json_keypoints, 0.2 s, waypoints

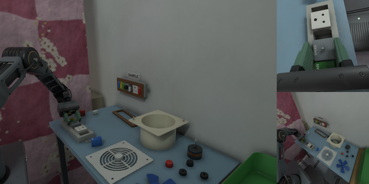R 402 293 854, 10 -80 -59, -99 -12 0, 45. Base. Camera 207 -607 1242, 52 81 -27, 84 -55 -1
{"arm": {"points": [390.3, 389.2, 925.2, 434.4, 297.2, 854.2, 369.8, 289.3, 854.1]}, "base": [0.0, 0.0, 0.000]}

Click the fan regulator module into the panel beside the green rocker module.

{"arm": {"points": [390.0, 388.9, 926.6, 440.8, 297.6, 855.7, 362.8, 288.1, 855.6]}}
